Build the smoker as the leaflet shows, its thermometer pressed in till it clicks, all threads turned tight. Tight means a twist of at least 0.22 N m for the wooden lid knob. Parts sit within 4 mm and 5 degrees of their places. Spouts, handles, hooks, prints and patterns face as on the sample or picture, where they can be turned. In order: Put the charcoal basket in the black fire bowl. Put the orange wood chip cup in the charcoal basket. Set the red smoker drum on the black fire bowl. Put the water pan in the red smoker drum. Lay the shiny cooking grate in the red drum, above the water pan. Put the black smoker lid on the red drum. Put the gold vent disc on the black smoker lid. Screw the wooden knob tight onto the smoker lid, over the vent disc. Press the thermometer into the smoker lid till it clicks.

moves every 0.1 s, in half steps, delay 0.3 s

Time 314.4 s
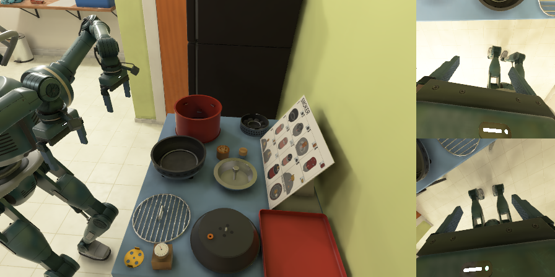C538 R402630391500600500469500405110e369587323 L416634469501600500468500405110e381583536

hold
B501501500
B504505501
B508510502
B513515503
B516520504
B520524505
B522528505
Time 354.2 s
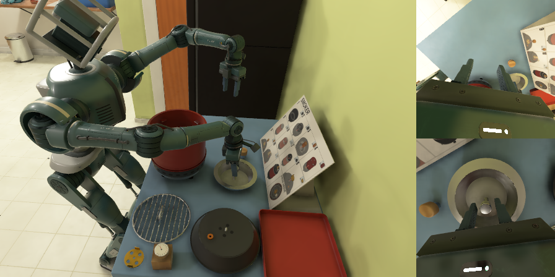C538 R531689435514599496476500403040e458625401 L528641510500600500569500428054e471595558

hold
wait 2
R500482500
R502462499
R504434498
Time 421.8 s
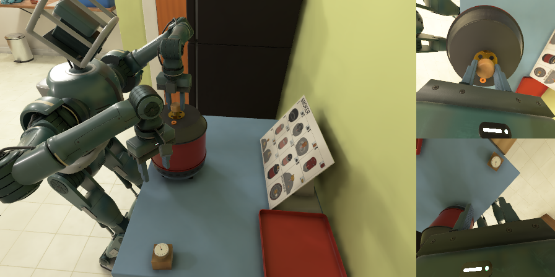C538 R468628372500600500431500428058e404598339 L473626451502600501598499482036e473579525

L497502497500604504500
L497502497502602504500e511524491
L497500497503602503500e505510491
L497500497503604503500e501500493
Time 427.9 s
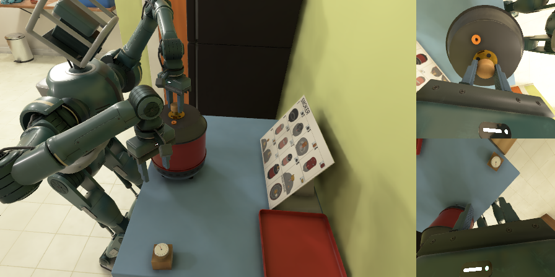C538 R467628372500600500431500428058e404598339 L473626450500600501424499565036e454558521

L502502499499610503500
L501502497499610503500e528530505
L501502497498610501500
L501502497498610501500
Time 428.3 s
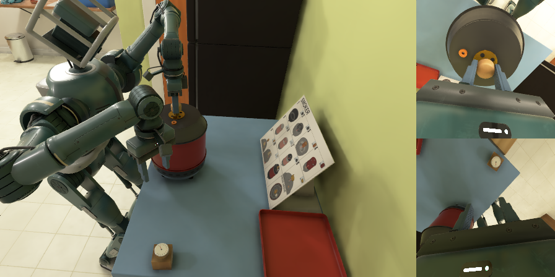C538 R467628372500600500431500428058e404598339 L473626451500600501496499600036e462566524

L500502496499610503500
L500502496499608503500
L500502496499610503500e522530500
L500502496497610503500
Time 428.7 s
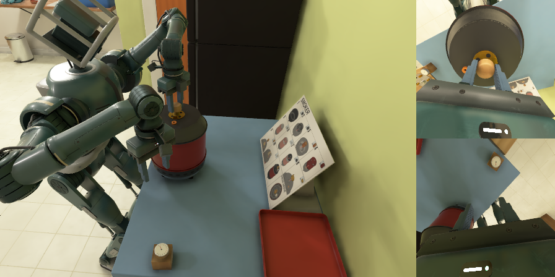C538 R468628372500600500431500428058e404598339 L473627451501600501571499570036e468572525

L498502494498610505500
L498502494500610504500
L498502496500610504500e517528495
L497502497500610504500
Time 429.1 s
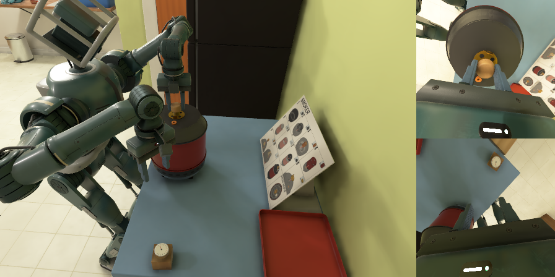C538 R468628372500600500431500428058e404598339 L473627451502600501600498496036e473579525

L497502497500612504500
L497502497502610506500
L497502497502604504500e502506495
L497504499502580504500
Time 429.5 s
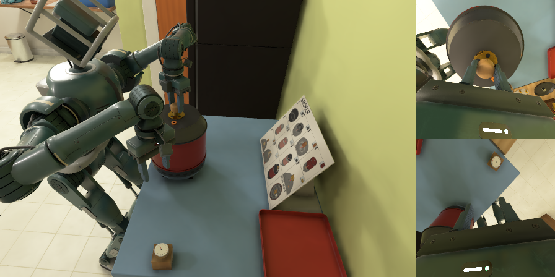C538 R468628372500600500431500428058e404597339 L474627451502600500564499423036e477585525

L496506500503552503500e501502497
L496510500503540501500
L496512500503538501500
L496514502503538501500
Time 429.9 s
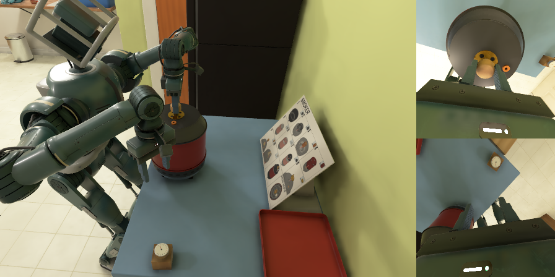C538 R468628372500600500431500428058e404598339 L474627451501600499501499400036e479589524

L496516502503536501500
L496516502503534503500e500500500
L496516502503532503500e494488502
L496516502503532501500e498496501
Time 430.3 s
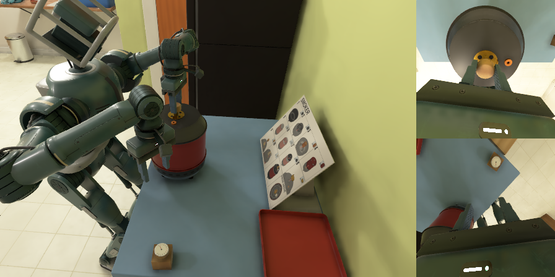C538 R468628372500600500431500428058e404597339 L474627451501600499467500405036e479590523

L496514502503532501500e502506499
L496514502503532501500
L496514502503532501500
L497514503503532501500
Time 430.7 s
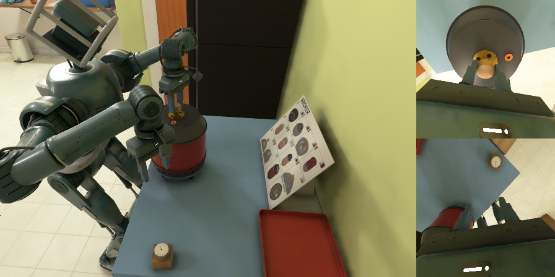C538 R467628372500600500431500428058e404598339 L473627450501600499445500416036e479589524

L499514503503530501500
L499514503503518501500
hold
hold
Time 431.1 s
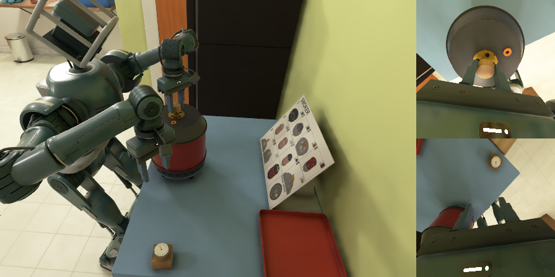C538 R467628372500600500431500428058e404598339 L473627450501600499427500431036e479590523

L499508503e497494499
L498502501503500501514e495486498
Le497490497
hold
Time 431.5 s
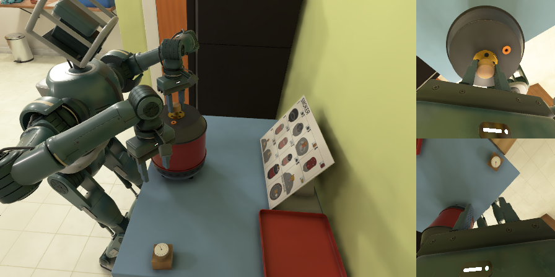C538 R467628372500600500431500428058e404598339 L473627450501600499423500437036e480591523

L500500500
R499498498 L500496500
R500486496 L502484499
R501478487e495486504 L501466502e485472500
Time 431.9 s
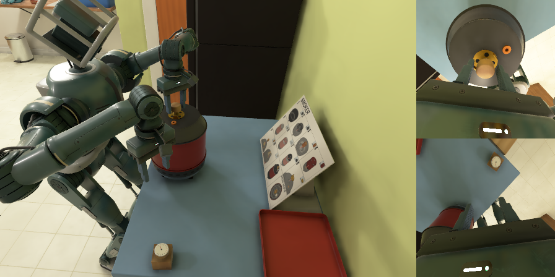C538 R468628372500600500431500428058e404597339 L473627451500600500423500437050e479589523

R504498464e484492498 L501448517e476456515
R503528440e478512490 L502438536e476460530
R504556433e476528484 L505454563e475468558
R505574435 L507476588501500502500e477484584
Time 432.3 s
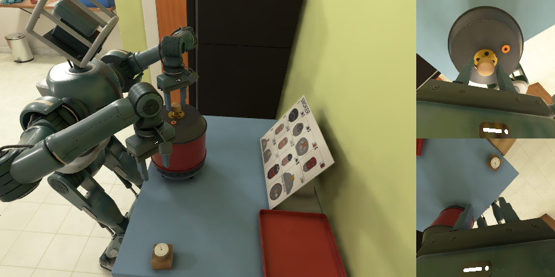C538 R468625371499600500431500428058e404596339 L473623451500600500423500437050e478586523

R504582448 L506492602e482506592
R503590460 L505502604e484522591
R503596471 L506508602e479528589
R501598478 L506510602
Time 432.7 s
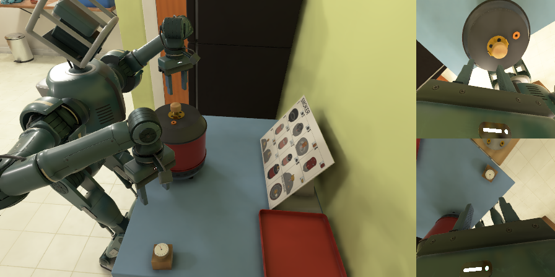C538 R469636357499600501431500428058e399601336 L474613464500600500423500437050e472580536

R502596484 L505512600503500501500
R500594489 L504514602
R500580494 L505514600e459540578
R499562498 L505514600e452538572
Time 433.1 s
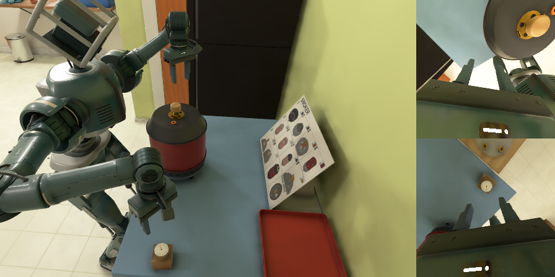C538 R469656350499600501431500428058e396608334 L475615486500600500423500437050e467586556

R500542500 L505512594e447530564
R500524500 L504510583e443518554
R502510499 L503506559e456508536
R500504500 L503504538e470502521
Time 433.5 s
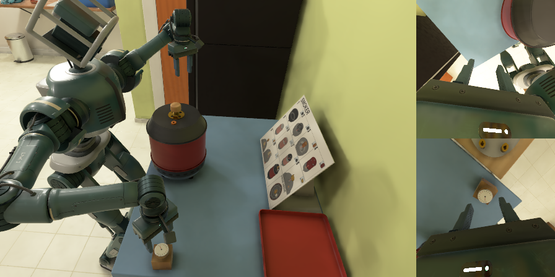C538 R469674348500600501431500428058e396613333 L476618509500600501423500437050e458595573

R500502500 L501504517
hold
L500500500
hold
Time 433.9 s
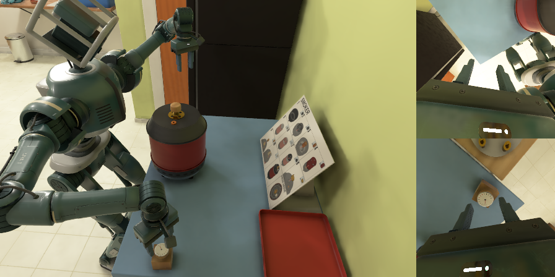C538 R469678348500600501431500428058e396614333 L477619522499600501423500437050e448598582

R500502500
R500512500497500499500
R501526502
R501538502
R502542499
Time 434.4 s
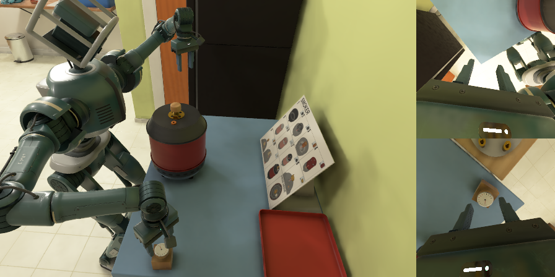C538 R469678348500600501431500428058e396615333 L477620523500600501423500437050e448598583

R499534498
R500522500
R500512500
hold
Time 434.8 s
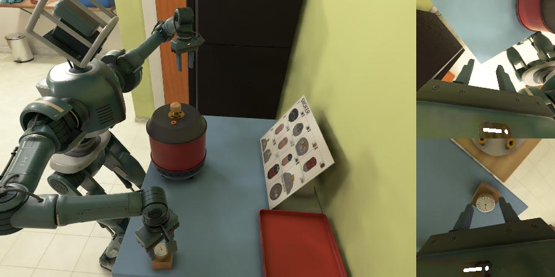C538 R470685349500600499431500428058e397616333 L477620523499600501423500437050e448598583

hold
R500500500500500500460
R500500500500500500460
R500500500500500500460
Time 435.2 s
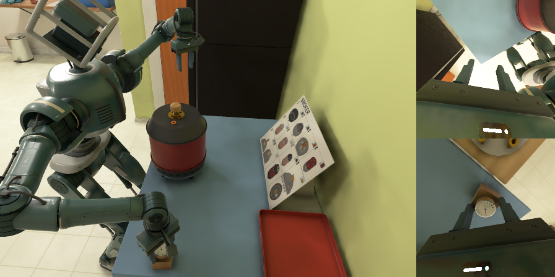C538 R470688348500600499431500428058e397617333 L477620523499600501423500437050e448598583

R500500500500500500460
R500500500500500500490
R500500500500500500490
R500500500500500500490
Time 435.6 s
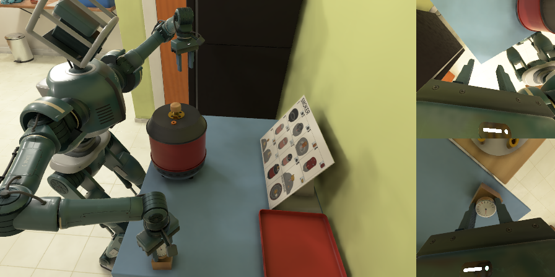C538 R470688348500600499431500428041e397617333 L477620523499600501423500437050e448598583

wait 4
R500484500
R501466502
R501454502
R499446503
R501428513
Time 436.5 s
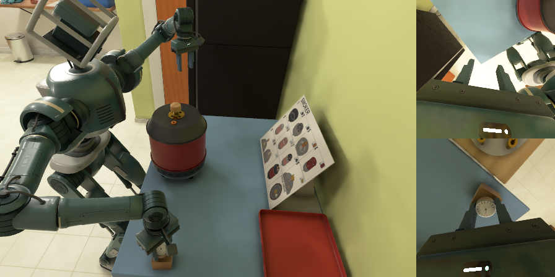C538 R470687348500600499431500428040e397617333 L477620523499600501423500437050e448598583

R502416530500502500500
R502414551
R503418568
R505426578501502502500e531464513
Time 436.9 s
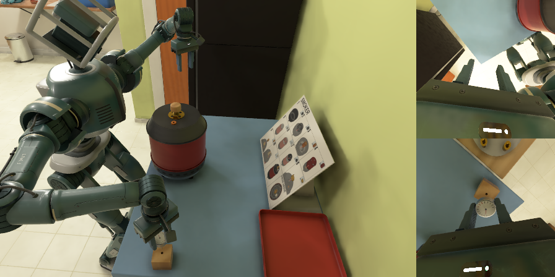C538 R470672351500600499431500428040e396614333 L477620523499600501423500437050e448598583

R504432583e535462516
R503434585e536464518
R502436588500502500500e540462522
R503438590e545458529
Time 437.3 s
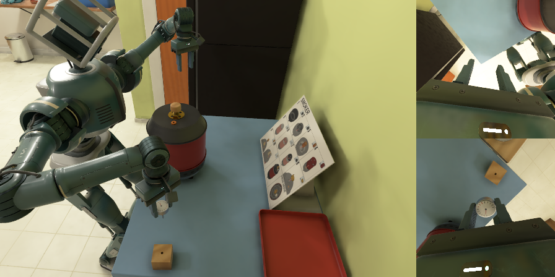C538 R470655366500600499430499429040e401608335 L477620523500600501423500437050e448598583

R504440592502502499500e546460533
R506440591e546458537
R505440589e546454543
R503438590500502500500e544452549
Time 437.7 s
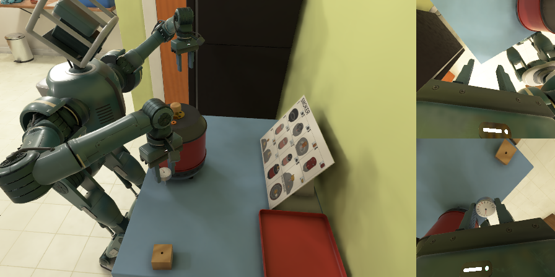C538 R471643383500600499429499430040e410599340 L477620523499600501423500437050e448598583

R503438590e542452554
R505440589500502500500e540454559
R506442591e538456564
R505448594502502499500e536458570
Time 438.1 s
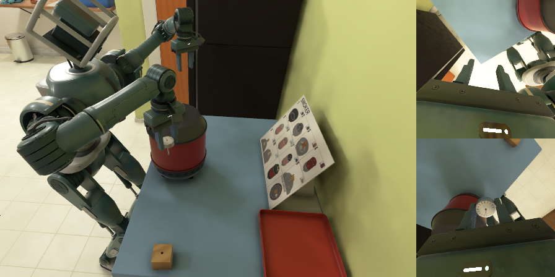C538 R471627405500600499428500431040e420589350 L477620523500600501423500437050e448598583

R503456594502502499500e534462570
R503478584e530476561
R504502566e524488546
R502518536
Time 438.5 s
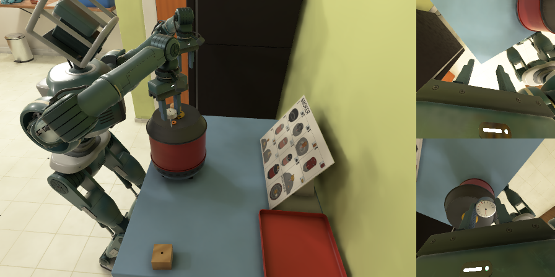C538 R472615426500600499427500432040e428579364 L477620523499600501423500437050e448598583

R500520511
R500516500
hold
hold
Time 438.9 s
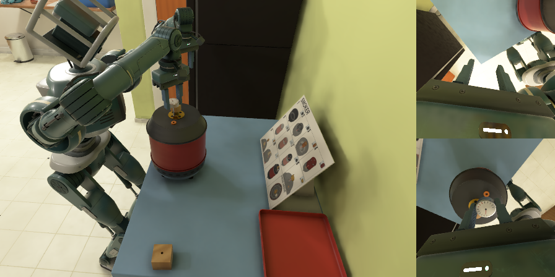C538 R472616438500600499427500432040e434576375 L477620523499600501423500437050e448598583

hold
hold
R499504498500502500500
R499508498
R499510498
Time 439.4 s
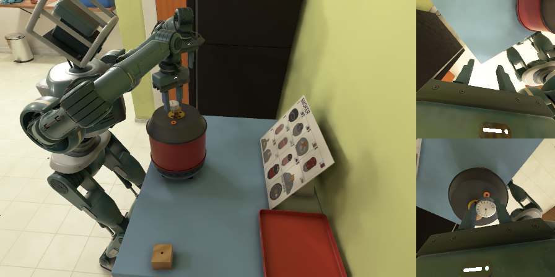C538 R472617437500600500427500432040e434577374 L477620523499600501423500437050e448598583

R497510499499502503500
R497512499
R498512501
R500512500
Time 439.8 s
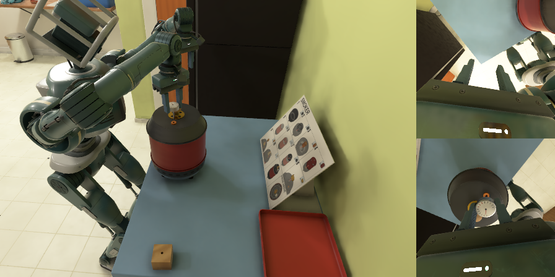C538 R472619437500600500426500433040e434577373 L477620523499600501423500437050e448598583

R500510500
R500510500
R500512500
R500512500
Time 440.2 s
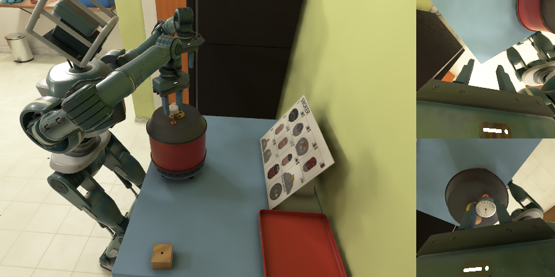C538 R472622437499600499426499433040e435578373 L477620523499600501423500437050e448598583

hold
hold
hold
R500506500
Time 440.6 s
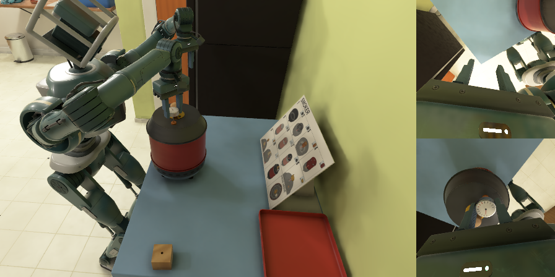C538 R472624437499600499426499433040e435579373 L477620523499600501423500437050e448598583

R500512500
R502516499
R500516500
R500522500
R500524500
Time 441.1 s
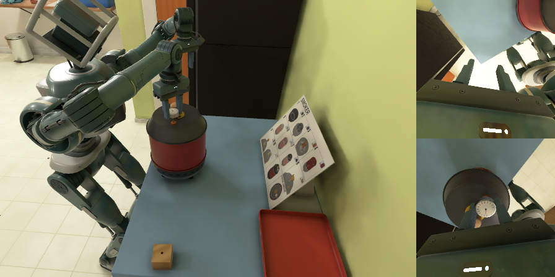C538 R472625437499600499426499433040e435580372 L477620523499600501423500437050e448598583

R500522500
R500528500
R502534499
R502538499499500503500
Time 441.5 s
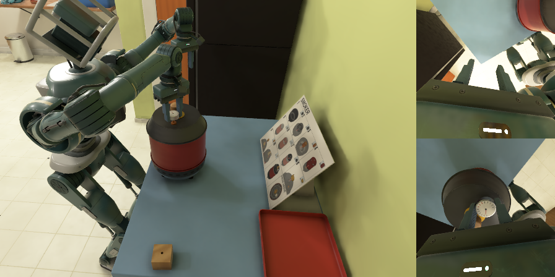C538 R472627437500600499426499433040e436581372 L477620523500600501423500437050e448598583

R502536499
R500534500
hold
hold
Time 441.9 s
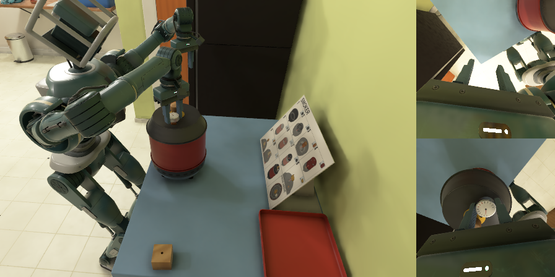C538 R472630437500600499426499433040e436582371 L477620523500600501423500437050e448598583

hold
R502510499
R500502500501500502512e496494502
R500500500
hold
